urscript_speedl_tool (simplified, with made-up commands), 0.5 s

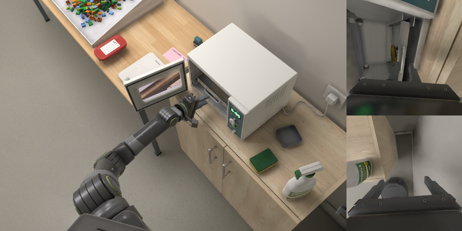R 437 1125 193, 0 100 0, 61 0 -79, 110. L -6 1214 741, 70 41 58, -30 91 -28, 25. Camera 1297, -10 87 48, 99 12 0

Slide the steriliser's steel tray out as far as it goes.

right: speedl(in_tool([0.000, 0.000, 0.000, 0.00, 0.00, 0.00]), a=5)
right: rq_move(0)
left: speedl(in_tool([0.003, -0.006, 0.058, 0.01, -0.01, 0.05]), a=5)
left: rq_move(255)
